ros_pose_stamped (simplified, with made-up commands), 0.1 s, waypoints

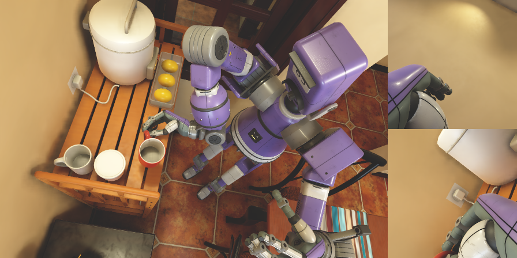R 428 -211 155, 99 -13 -9, -14 -97 -18, 5, tips 13 34 124, 21 51 125, 4 57 125, -13 53 122. L 402 145 442, 15 -98 11, -88 -18 -43, 96, tips 15 12 123, 21 -106 124, 4 -106 125, -13 -107 122. Camera 609 24 870, -39 -20 -90, -78 59 21
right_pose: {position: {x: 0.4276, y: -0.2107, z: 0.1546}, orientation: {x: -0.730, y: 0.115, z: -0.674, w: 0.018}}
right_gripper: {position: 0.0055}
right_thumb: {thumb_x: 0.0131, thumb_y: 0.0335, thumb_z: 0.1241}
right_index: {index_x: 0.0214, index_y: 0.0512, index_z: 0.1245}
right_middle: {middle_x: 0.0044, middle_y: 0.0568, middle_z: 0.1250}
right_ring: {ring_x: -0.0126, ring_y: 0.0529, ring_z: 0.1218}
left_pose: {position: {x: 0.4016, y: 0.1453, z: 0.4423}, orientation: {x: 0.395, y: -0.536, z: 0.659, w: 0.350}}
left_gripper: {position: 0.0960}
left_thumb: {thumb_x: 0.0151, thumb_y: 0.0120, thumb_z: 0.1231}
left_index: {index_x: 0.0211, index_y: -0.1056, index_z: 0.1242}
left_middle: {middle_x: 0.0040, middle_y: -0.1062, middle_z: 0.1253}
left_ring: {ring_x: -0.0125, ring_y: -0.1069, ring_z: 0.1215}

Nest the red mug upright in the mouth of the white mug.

right_pose: {position: {x: 0.4324, y: -0.2145, z: 0.1631}, orientation: {x: -0.734, y: 0.079, z: -0.672, w: 0.053}}
right_gripper: {position: 0.0000}
right_thumb: {thumb_x: 0.0188, thumb_y: 0.0541, thumb_z: 0.1168}
right_index: {index_x: 0.0199, index_y: 0.0424, index_z: 0.1206}
right_middle: {middle_x: 0.0047, middle_y: 0.0509, middle_z: 0.1220}
right_ring: {ring_x: -0.0119, ring_y: 0.0479, ring_z: 0.1199}
left_pose: {position: {x: 0.4020, y: 0.1451, z: 0.4417}, orientation: {x: 0.394, y: -0.536, z: 0.659, w: 0.350}}
